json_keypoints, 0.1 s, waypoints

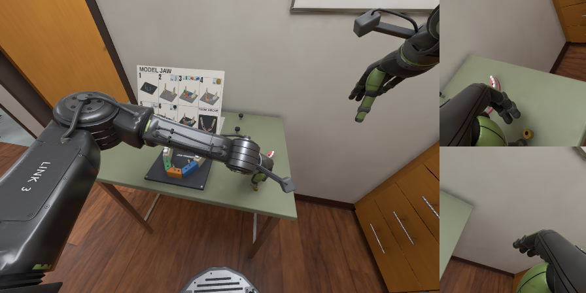R 440 -374 1156, 1 -1 -100, 87 -50 1, 96, tips 15 -12 123, 21 106 124, 4 106 125, -13 107 122, -28 104 102. L 382 -147 916, -1 0 -100, -71 71 1, 30, tips 15 -24 124, 23 -69 126, 6 -69 125, -10 -40 66, -21 -39 60. Base. Head -3 44. Camera 104 -7 1354, 72 -3 -70, -5 -100 0
{"right": {"points": [439.1, -373.1, 1275.8, 389.7, -344.7, 1155.3, 490.2, -402.7, 1156.3], "thumb": [15.0, -12.0, 123.1], "index": [21.1, 105.6, 124.2], "middle": [4.0, 106.3, 125.3], "ring": [-12.5, 106.7, 121.6], "little": [-28.1, 104.4, 102.2]}, "left": {"points": [383.7, -147.7, 1035.8, 364.8, -129.8, 916.0, 400.2, -164.9, 915.6], "thumb": [15.3, -24.5, 124.3], "index": [23.3, -69.5, 125.7], "middle": [6.0, -69.1, 125.3], "ring": [-10.0, -40.3, 66.0], "little": [-21.4, -39.0, 59.5]}, "base": [0.0, 0.0, 0.000], "head": [-0.046, 0.771]}

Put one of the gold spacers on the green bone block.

{"right": {"points": [439.7, -372.6, 1275.5, 390.3, -344.4, 1155.0, 490.8, -402.4, 1156.1]}, "left": {"points": [384.7, -147.7, 1025.7, 366.5, -130.6, 905.9, 400.3, -164.1, 905.5], "thumb": [15.3, -27.5, 124.3], "index": [23.4, -67.5, 125.7], "middle": [6.0, -68.1, 125.3], "little": [-21.1, -39.0, 59.6]}, "base": [0.0, -0.1, 0.000]}
